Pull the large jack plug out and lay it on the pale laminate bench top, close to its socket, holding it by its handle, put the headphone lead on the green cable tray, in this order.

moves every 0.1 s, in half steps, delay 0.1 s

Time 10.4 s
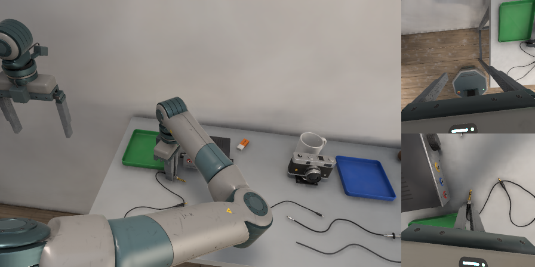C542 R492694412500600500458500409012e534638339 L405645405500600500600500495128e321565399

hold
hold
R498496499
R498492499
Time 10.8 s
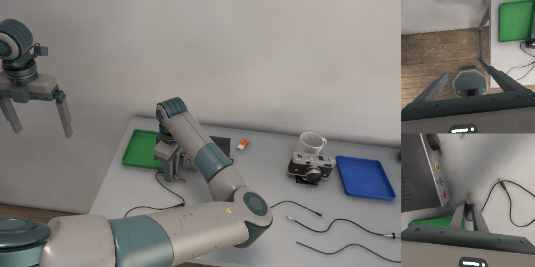C542 R492694412500600500458500409024e534638339 L405645405500600500600500495128e321566399

R497484497
R499470494
R497456488502496500500e507478504
R490452478502486500500e515464500
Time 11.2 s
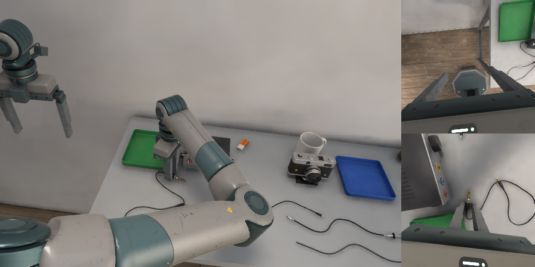C542 R492690411500600500459500409024e535637339 L405645406500600500600500495128e321565399

R483456465500474500503e516464498
R472468456500454500500
R462480450498438500500
R457490447498428500500
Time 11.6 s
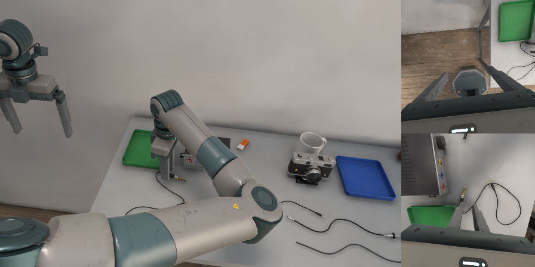C542 R488684406500600501477501403027e538632338 L405645405500600500600500495128e321566399

R453496444498422500500
R453498444500420500500
R452500442500420500503
R454500442498420500500
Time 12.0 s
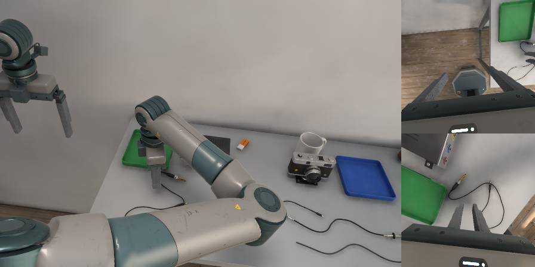C542 R479684395500600501532501405029e539631336 L405645405500600500600500495128e321566399

R453498444498420500500
R453498444498420500500
R453498444498420500503
R453498444498420500500
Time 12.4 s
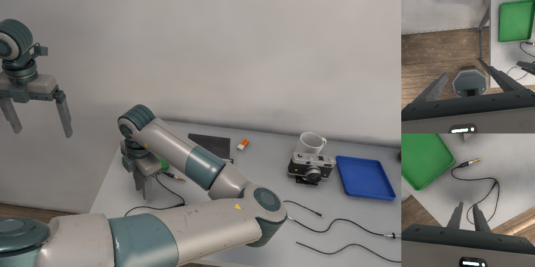C542 R471684385500600500574500432033e539631336 L405645405500600500600500495128e321566399

R453498444498420500500
R455498445500424500500
R460500450500432500500
R470500462498448500500
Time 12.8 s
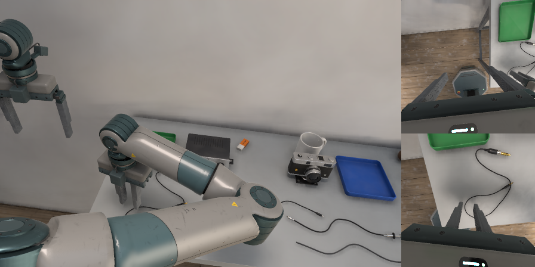C542 R464684375501600501597500474033e538632338 L405645405500600500600500495128e321566399

R479498474498464500500
R488498485498480500500
hold
hold
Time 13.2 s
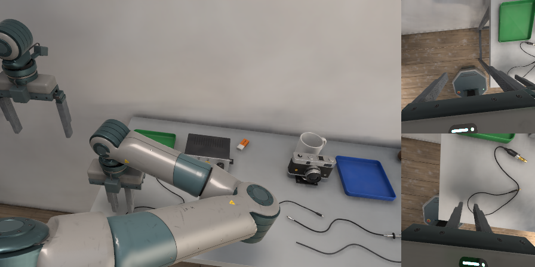C542 R461684372500600500600500491033e537633339 L405645405500600500600500495128e321566399

R498498499
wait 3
R498508499
R498520499
R500536498
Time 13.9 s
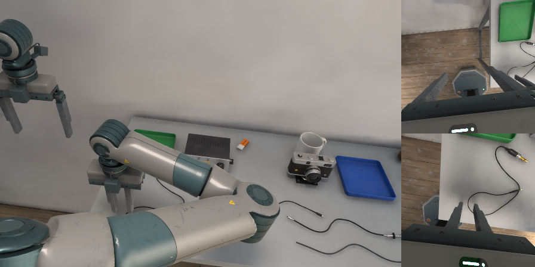C542 R461685372500600500600500491033e537633339 L405645405500600500600500495128e321566399

R500546500
R500544500
R498534499
R498518499
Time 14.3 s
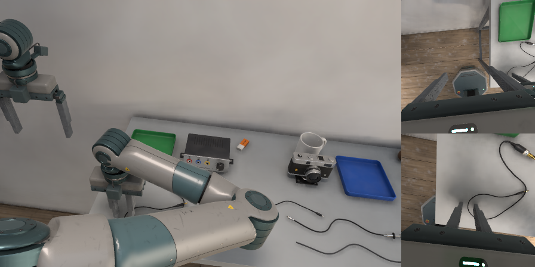C542 R461693372500600499600500490033e537637336 L405645405500600500600500495128e321566399

hold
R500502498502500500467
hold
hold
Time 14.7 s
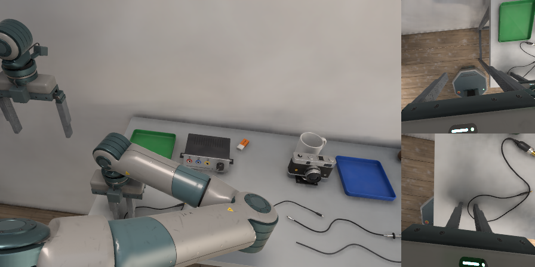C542 R461694372500600500600500491007e537637336 L405645405500600500600500495128e321566399

hold
hold
hold
R498492500500502500500
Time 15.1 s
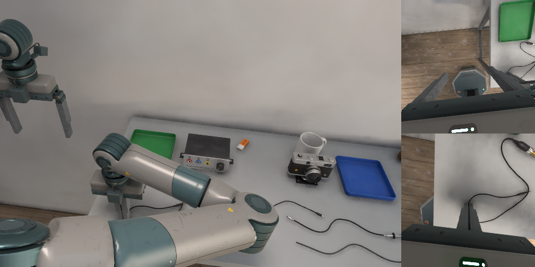C542 R461694372500600500600500491002e537637336 L405645405500600500600500495128e321566399

R499478504500506500500
R500458516500518500500
R502440531500530500500
R506426546500546500500e493460539
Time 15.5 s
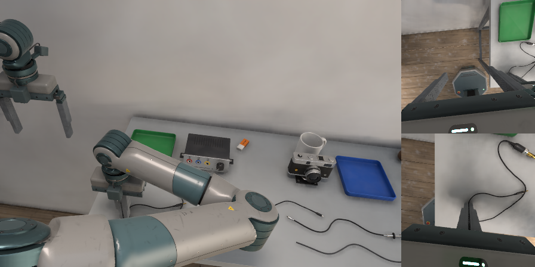C542 R461691374500600500599500486002e537636337 L405645406500600500600500495128e321566399

R507420558500558500500e494442547
R509416566500566498500e496426550
R508418570500570500500e494420549
R508418572500572500500e493424545
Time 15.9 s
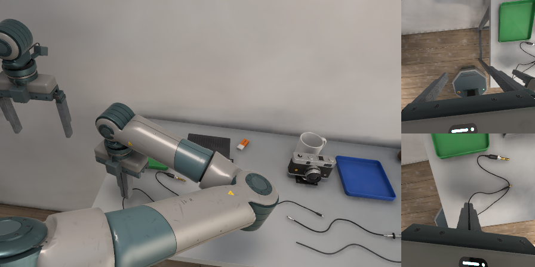C542 R463676385500600500587500450002e536623347 L405645406500600500600500495128e321565399

R508418572502572500500e490428542
R510416572502572500500e484432541
R510416572502572500500e485430537
R508418572502574500500e484426535
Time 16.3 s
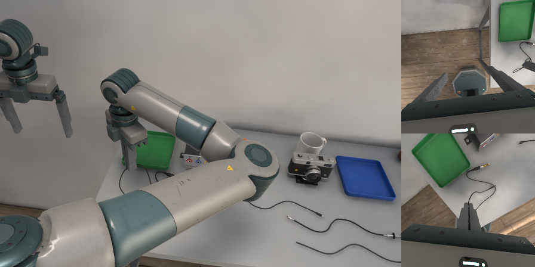C542 R465661398500600500556500417002e534610354 L405645406500600500600500495128e321565399

R509418574502574500500e482418534
R509418574502572500500e478428535
R509418574502572500500e474428534 Le502506501
R508420572502572500500e468430535
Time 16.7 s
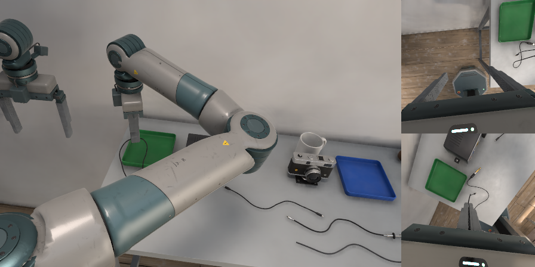C542 R467647412500600500513500401002e530596360 L405645405500600500600500495128e321566399

R510416572502572500500e467422531
R510416572502572500500e464426530
R510418572502572500500e457430534
R508418572502574500500e454426530
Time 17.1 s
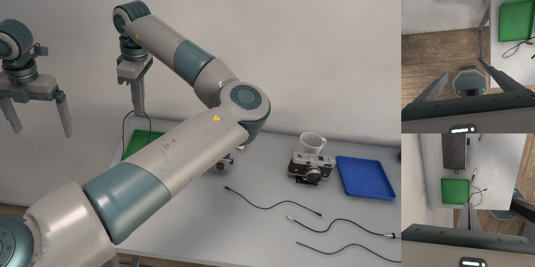C542 R469632425500600500468500405002e524583365 L405645405500600500600500495128e321565399

R508418572502574500500e447430534
R508416572502572500500e442424531
R508418572501572498500e436428531
R510418572501572498500e428436535
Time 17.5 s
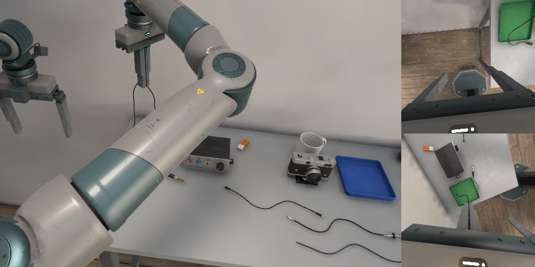C542 R471618439499600499429499430002e514569370 L405645406500600500600500495128e321566399

R509424568501572498500
R514448554501572498500
R516476537503572497500
R524520512501572498500
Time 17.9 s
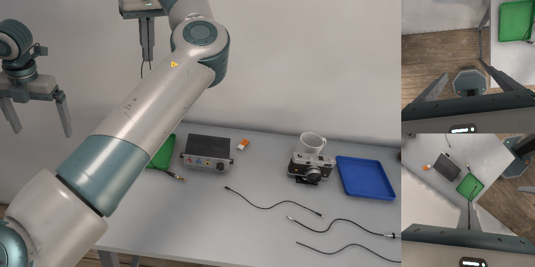C542 R472607450499600499407499463002e505563374 L405645405500600500600500495128e321566399

R529554493502572500500
R533582475500572500500
R533598467500572502500
R529606470500572500500
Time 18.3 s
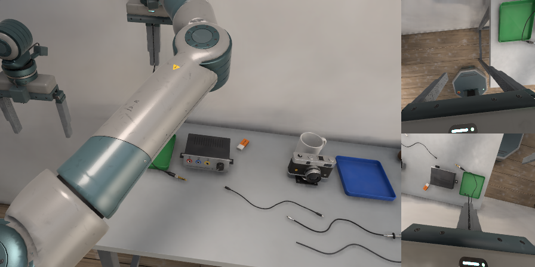C542 R478617450500600500401500513002e512568371 L405645405500600500600500495128e321566399

R528610478500572500500
R523612494500572500500e522548496
R522616505500570500500
R518618514500568500500
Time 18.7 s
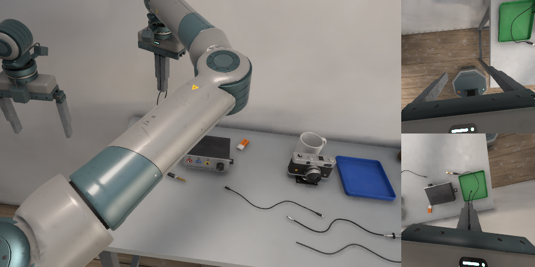C542 R484637447500600500417500555002e518577369 L405645405500600500600500495128e321566399

R514616515500564500500e498568515
R502614508500554500500e497568513
R486610495502542500500e499562511
R468604479502526500500e501548504
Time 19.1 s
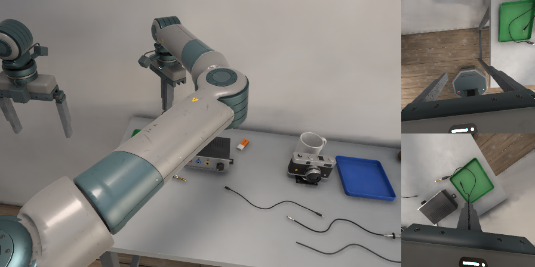C542 R486659450500600499443501582002e519588371 L405645406500600500600500495128e321565399

R452600465
R441596455
R438594452500498500500
R441586455498496500500
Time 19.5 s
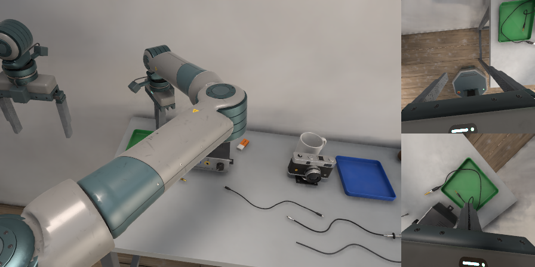C542 R478677444501600500450500586002e519596370 L405645405500600500600500495128e321566399

R446574460
R459556469500496502500
R472536478
R485516489
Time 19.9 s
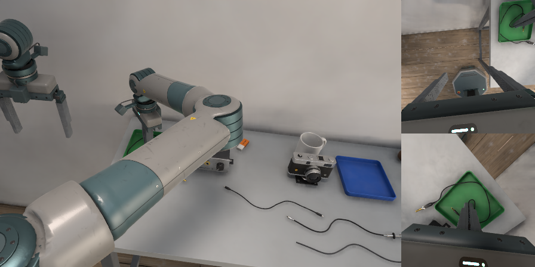C542 R469691437500600500448500585002e519601371 L405645406500600500600500495128e321566399

R492506494
R497500497
hold
hold
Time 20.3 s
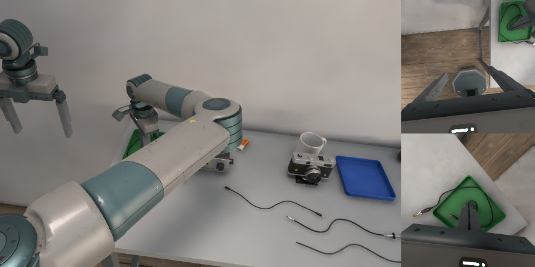C542 R468692436500600500447500585002e519602371 L405645405500600500600500495128e321566399

hold
hold
hold
hold
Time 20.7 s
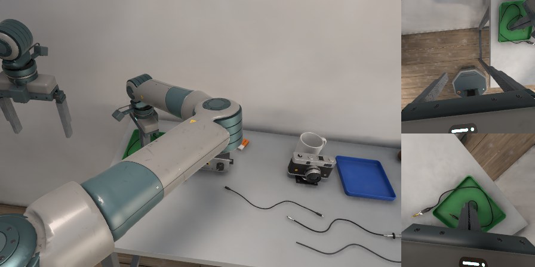C542 R468692436500600500447500585002e519602371 L405645405500600500600500495128e321566399

hold
hold
hold
hold
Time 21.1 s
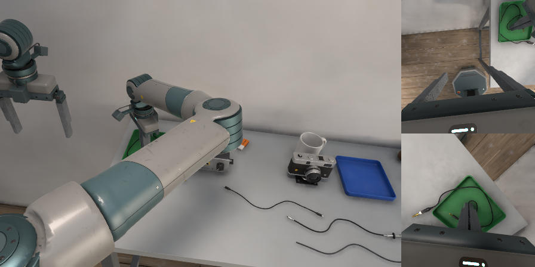C542 R468692436500600500447500585002e519602371 L405645405500600500600500495128e321566399

hold
hold
hold
hold
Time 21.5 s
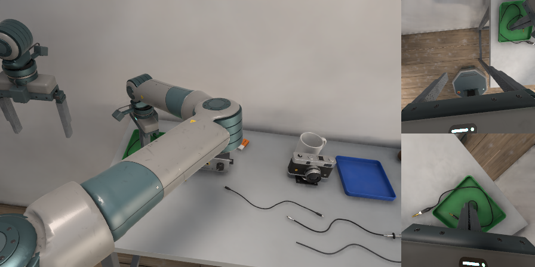C542 R468692436500600500447500585002e519602371 L405645405500600500600500495128e321566399

hold
hold
R502486500500502500500
R509472502500504500500
